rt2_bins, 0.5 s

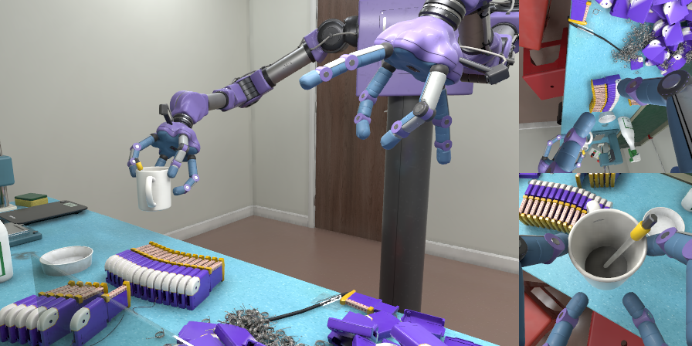R 645 -568 909, 73 11 -68, -35 -79 -51, 88, tips 0 -62 178, 63 5 179, 0 45 175, -45 0 175. L 797 -48 1050, 17 -42 -89, 78 61 -14, 46, tips 0 33 179, 146 0 158, 0 -32 179, -146 0 157. Camera 1426 -2 1100, -92 -36 -18, -36 93 -1

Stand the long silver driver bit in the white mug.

0 124 109 78 128 128 118 160 128 128 128 128 128 128 128 128 128 128 128 128 128 128 128 128 128 128 195 128 128 128 128 128 128 128 128 128 128 128 128
